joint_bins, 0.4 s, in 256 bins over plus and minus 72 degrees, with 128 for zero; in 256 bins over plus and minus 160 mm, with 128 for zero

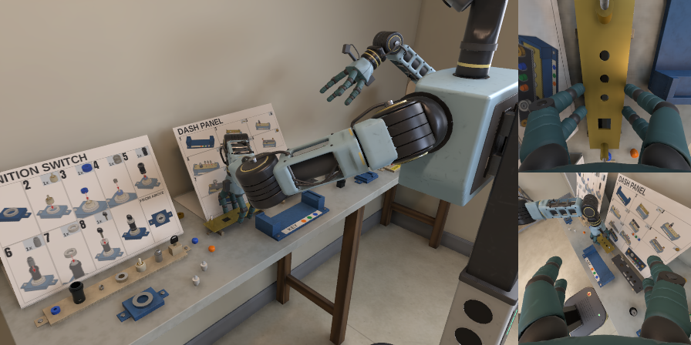R joints 56 52 -32 126 -87 76 -81, 439 -81 1175, 28 70 -66, 84 -51 -18, 112, tips 19 -66 131, 19 66 131, -19 66 131, -19 -66 131. L joints 56 37 -67 76 64 -85 34, 537 232 847, 0 0 -100, -100 1 0, 51, tips 19 33 131, 19 -34 131, -19 -33 131, -19 33 131. Torso joints 741. Base. Camera -206 855 1454, 65 -62 -44, -69 -72 1

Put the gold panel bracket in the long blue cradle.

128 128 128 128 128 128 128 255 128 128 128 128 128 128 128 128 128 128 128 128 135 132 130 150 134 114 143 81 128 128 128 128 128 128 128 128 128 128 128 128 128 128 128 128
